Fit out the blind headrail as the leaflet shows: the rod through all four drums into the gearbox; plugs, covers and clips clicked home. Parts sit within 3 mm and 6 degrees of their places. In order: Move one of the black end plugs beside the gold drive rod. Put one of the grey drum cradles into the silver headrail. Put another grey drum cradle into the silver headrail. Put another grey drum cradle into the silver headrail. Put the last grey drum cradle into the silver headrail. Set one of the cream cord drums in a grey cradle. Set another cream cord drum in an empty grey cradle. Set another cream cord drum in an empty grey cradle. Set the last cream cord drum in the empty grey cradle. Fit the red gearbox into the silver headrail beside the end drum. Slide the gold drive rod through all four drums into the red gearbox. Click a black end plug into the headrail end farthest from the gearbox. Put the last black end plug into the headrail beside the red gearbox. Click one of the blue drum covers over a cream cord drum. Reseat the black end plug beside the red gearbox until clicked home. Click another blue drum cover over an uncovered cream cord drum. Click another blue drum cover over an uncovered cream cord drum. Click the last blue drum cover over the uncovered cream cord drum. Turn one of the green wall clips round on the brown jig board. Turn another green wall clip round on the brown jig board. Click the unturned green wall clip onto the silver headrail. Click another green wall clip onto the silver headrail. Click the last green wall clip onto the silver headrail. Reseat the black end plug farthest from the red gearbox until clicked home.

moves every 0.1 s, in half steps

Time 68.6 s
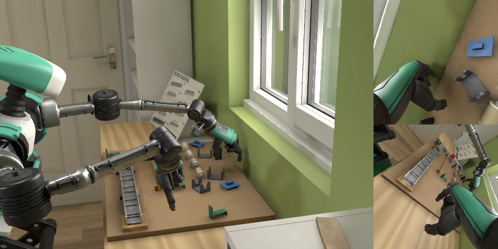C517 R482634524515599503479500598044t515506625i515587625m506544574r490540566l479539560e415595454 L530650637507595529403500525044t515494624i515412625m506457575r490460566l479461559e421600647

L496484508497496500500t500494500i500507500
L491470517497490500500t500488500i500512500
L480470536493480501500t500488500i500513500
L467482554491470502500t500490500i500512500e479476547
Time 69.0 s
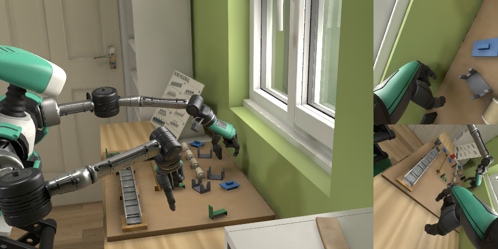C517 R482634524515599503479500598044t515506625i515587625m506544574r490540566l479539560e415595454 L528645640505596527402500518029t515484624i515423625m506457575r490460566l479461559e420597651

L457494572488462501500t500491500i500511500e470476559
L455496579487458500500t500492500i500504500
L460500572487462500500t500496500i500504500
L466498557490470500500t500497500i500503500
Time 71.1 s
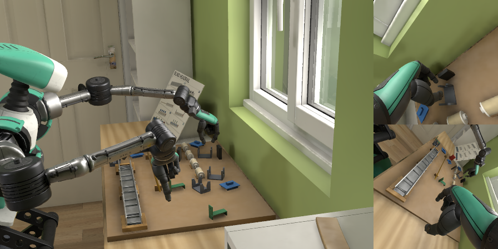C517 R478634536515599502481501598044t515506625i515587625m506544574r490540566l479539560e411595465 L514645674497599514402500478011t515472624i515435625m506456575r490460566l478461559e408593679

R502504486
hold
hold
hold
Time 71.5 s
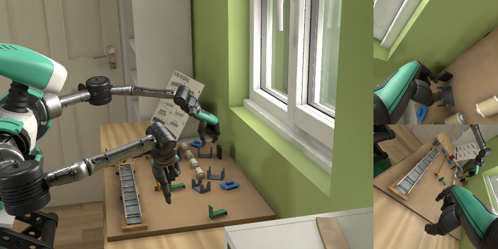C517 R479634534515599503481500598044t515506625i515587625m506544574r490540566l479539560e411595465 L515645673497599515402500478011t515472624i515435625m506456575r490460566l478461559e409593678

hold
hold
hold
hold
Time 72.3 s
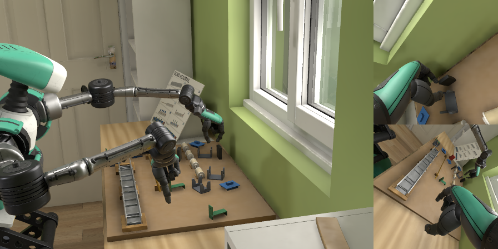C517 R479634534515599503481500598044t515506625i515587625m506544574r490540566l479539560e411595465 L520645673496599515402500478011t515472624i515435625m506456575r490460566l478461559e412595674

L541500506
L524498504
hold
hold
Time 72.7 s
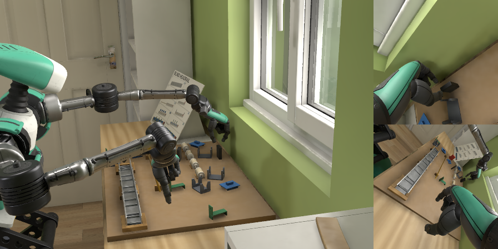C517 R479634534515599503481500598044t515506625i515587625m506544574r490540566l479539560e411595465 L524645674497599515402500478011t515472624i515435625m506456575r490460566l478461559e417597665

hold
L500504490500502500500
L499508483500504500500
L500514487
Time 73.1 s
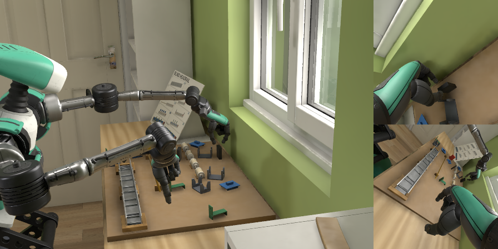C517 R479634534515599503481500598044t515506625i515587625m506544574r490540566l479539560e411595465 L524646672497599515402500480011t515472624i515435625m506456575r490460566l478461559e417597665

L499520496
L499524498
L500522500
L500516500
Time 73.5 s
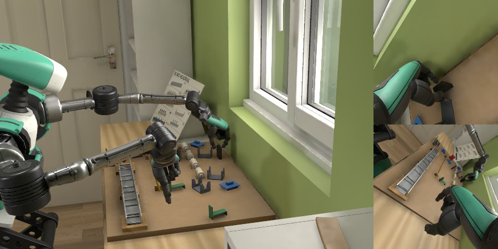C517 R479634534515599503481500598044t515506625i515587625m506544574r490540566l479539560e411595465 L524651672497599515402500480011t515472624i515435625m506456575r490460566l478461559e417599665

L500510500
hold
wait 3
Lt500497500i500501500
Lt500495500i500503500
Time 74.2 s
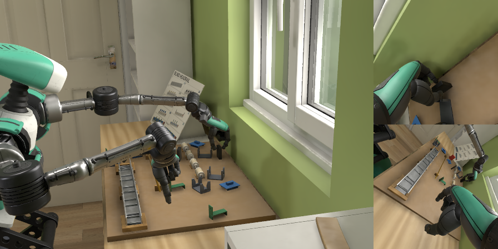C517 R479634534515599503481500598044t515506625i515587625m506544574r490540566l479539560e411595465 L524652672497599515402500480010t515471624i515435625m506456575r490460566l478461559e417600665

Lt500495500i500504500
Lt500495500
Lt500496500i500504500
Lt500496500i500504500
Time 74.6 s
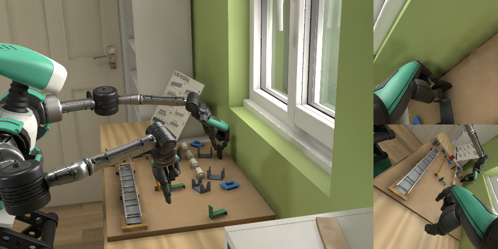C517 R479634534515599503481500598044t515506625i515587625m506544574r490540566l479539560e411595465 L524652672497599515402500480002t515465624i516440625m506456575r490460566l478461559e417600665

Lt500496500
Lt500498499i500502499
Lt501493498i501506498m500500498r500500499l501500499
Lt501489496i502510496m500500497r500500497l501500497
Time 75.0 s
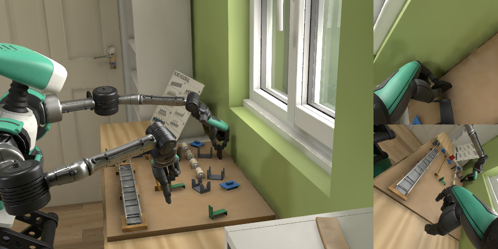C517 R479634534515599503481500598044t515506625i515587625m506544574r490540566l479539560e411595465 L524652672497599515402500480000t515464624i516441625m507456574r490460565l479461559e417600665

Lt501488496i502511496m500500497
Lm500500497r500500497l501500497
Lm500500497r500500497l501500498
Lm500500497l500500498
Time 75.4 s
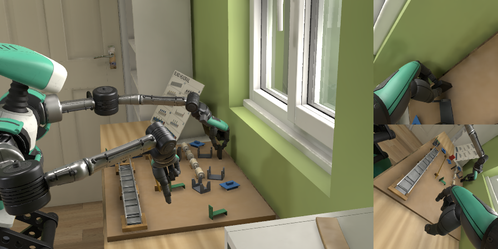C517 R479634534515599503481500598044t515506625i515587625m506544574r490540566l479539560e411595465 L524652672497599515402500480000t515463624i516441625m507456570r490460561l479461555e417600665

L499494498m500500497r500500497l500500498
L499480498
L498466501m500500497r500499497l500499498
L498456501
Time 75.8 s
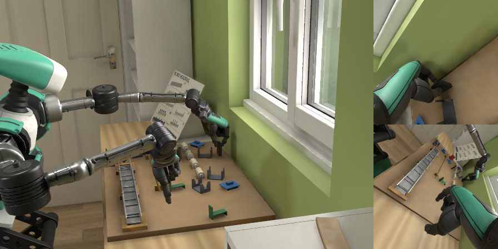C517 R479634534515599503481500598044t515506625i515587625m506544574r490540566l479539560e411595465 L524647672497599515402500480000t515463624i516441625m507456566r490460558l479460553e417599666

L497450500m500500497l500499498
L490454490m500500497r499499499
L477464480e481468530
L454480465e464464554
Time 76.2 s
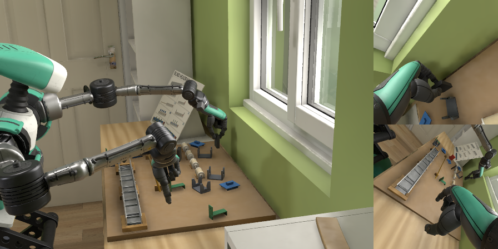C517 R479634534515599503481500598044t515506625i515587625m506544574r490540566l479539560e411595465 L521639669497599515402500480000t515463624i516441625m507456563r490459557l478459551e415593669

L434492448m500499499r500499499l500499499
L417500433498500501500
L409498427
L405498425498498501500
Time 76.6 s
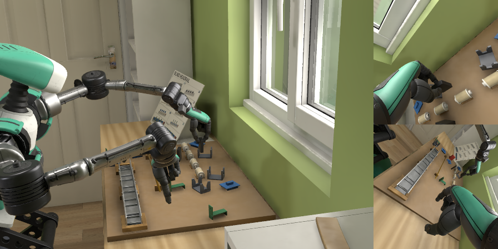C517 R479634534515599503481500598044t515506625i515587625m506544574r490540566l479539560e411595465 L504638655498599515402501480000t515463624i516441625m507455563r490458556l478458551e405588682

L405500425e467478529
L408502425
L413506429
L429524442
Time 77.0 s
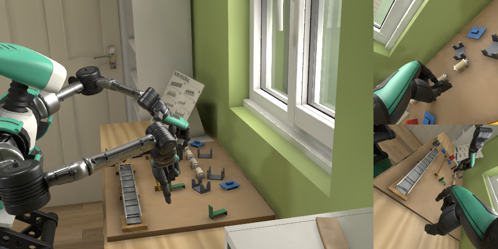C517 R479634534515599503481500598044t515506625i515587625m506544574r490540566l479539560e411595465 L485640640499599515402502479000t515463624i516441625m507455563r490458556l478458550e399585687

L449538458
L470544475498498504500e506510498
L489538489e508504494
L496522495e506504495
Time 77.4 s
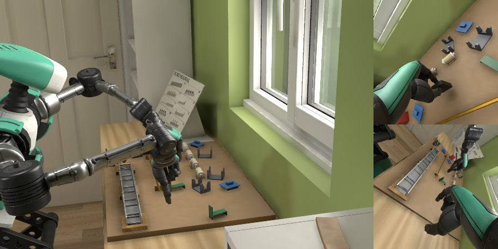C517 R479634534515599503481500598044t515506625i515587625m506544574r490540566l479539560e411595465 L479648636497599514402500478000t515463624i516441625m507455563r490458556l478458550e399586687

L499506498
hold
Lt502489496r500499500
L500500500
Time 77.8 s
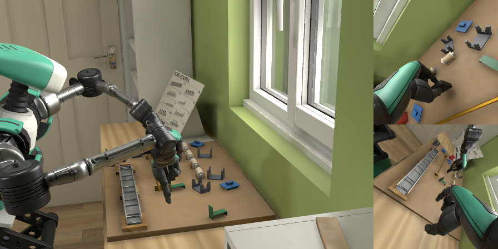C517 R479634534515599503481500598044t515506625i515587625m506544574r490540566l479539560e411595465 L479648636497599514402500478000t515463624i516441625m507455563r490457556l478458550e399587687

L498504501500498497500
L496508501501496494500
L496510501499496493500
L497510500
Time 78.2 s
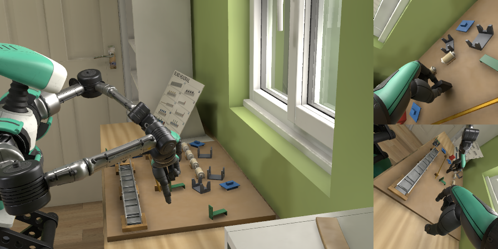C517 R479634534515599503481500598044t515506625i515587625m506544574r490540566l479539560e411595465 L479650636500599514403504476000t515463624i516441625m507455563r490457556l478458550e399588688

L499512498
L500512500
L500510500
L498510501
